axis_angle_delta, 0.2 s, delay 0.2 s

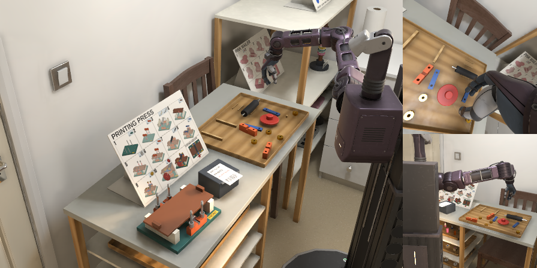R 301 -559 219, -31 29 -90, 58 -69 -43, 31, tips 12 18 104, 20 61 106, 6 61 106, -9 34 55, -19 34 49. Base. Camera 526 1307 1153, 4 -83 -55, -100 -5 0

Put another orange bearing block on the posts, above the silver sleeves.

position: 0.3 2.5 -3.0; rotation: 0.37 -0.17 0.91 28.1; gripper: 3.1; thumb: 0.0 0.0 0.0; index: 0.0 0.0 0.0; middle: 0.0 0.0 0.0; ring: 0.0 0.0 0.0; little: 0.0 0.0 0.0
base: 0.0 0.0 0.0
